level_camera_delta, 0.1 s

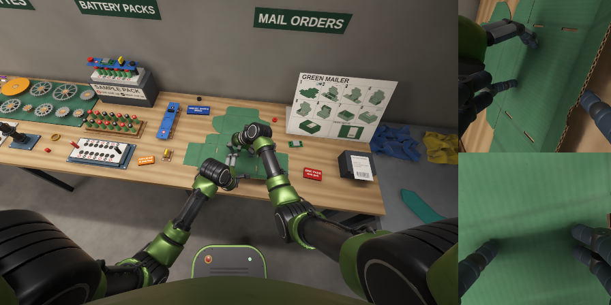R 59 858 499, 5 99 13, 97 -2 -26, 75, tips 0 -47 146, 12 45 147, -12 46 146. L 31 789 381, 30 64 71, 14 70 -70, 87, tips 0 54 145, 12 -50 147, -12 -50 147. Base. Head 0 60. Camera 878, 0 87 50, 100 0 0

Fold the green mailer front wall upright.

R501517495499500499503t500497501i500501500m500500501 L491486516503488480486t500495501i500500500m500500500 B500500500
